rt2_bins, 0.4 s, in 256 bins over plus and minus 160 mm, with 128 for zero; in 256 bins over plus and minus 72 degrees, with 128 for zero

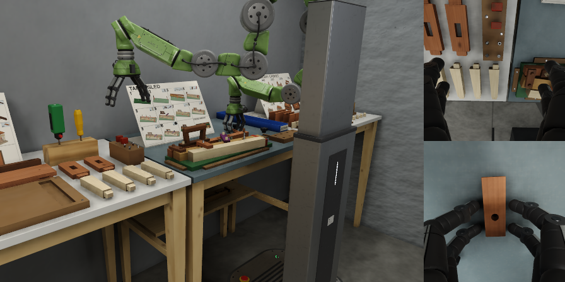R 446 -100 17, -1 0 -100, 8 100 0, 38, tips 18 -27 147, 18 27 147, -18 27 146, -18 -27 146. L 409 529 244, 0 0 -100, 0 -100 0, 126, tips 18 74 147, 18 -74 147, -18 -74 147, -18 74 147. Base. Camera -693 1141 436, 70 -66 -27, -69 -73 1

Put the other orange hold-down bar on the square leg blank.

0 128 128 128 128 128 128 199 128 132 128 128 124 128 128 125 128 128 131 128 128 128 128 128 128 128 0 128 128 128 128 128 128 128 128 128 128 128 128 128 128 128
